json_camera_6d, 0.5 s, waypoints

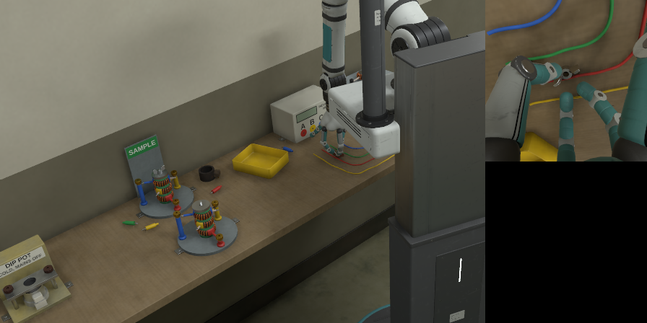R 330 -48 2021, 14 85 51, -50 50 -70, 28, tips 0 -22 147, 111 -36 131, 13 18 146, -13 18 146, -113 -37 129. Base. Camera 1078, -14 -85 -51
{"arm": {"position": [0.330, -0.048, 2.021], "rotation": [0.852, 0.155, -0.501, -0.505, 0.502, -0.703], "gripper": 0.028, "thumb": [0.000, -0.022, 0.147], "index": [0.111, -0.036, 0.131], "middle": [0.013, 0.018, 0.146], "ring": [-0.013, 0.018, 0.146], "little": [-0.113, -0.037, 0.129]}, "base": [0.000, 0.000, 0.000]}

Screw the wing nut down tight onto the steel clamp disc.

{"arm": {"position": [0.334, -0.026, 2.034], "rotation": [0.849, 0.166, -0.501, -0.510, 0.502, -0.698], "gripper": 0.028, "thumb": [0.000, -0.022, 0.147], "index": [0.113, -0.037, 0.130], "middle": [0.013, 0.018, 0.147], "ring": [-0.013, 0.018, 0.146], "little": [-0.113, -0.036, 0.129]}, "base": [0.000, 0.000, 0.000]}
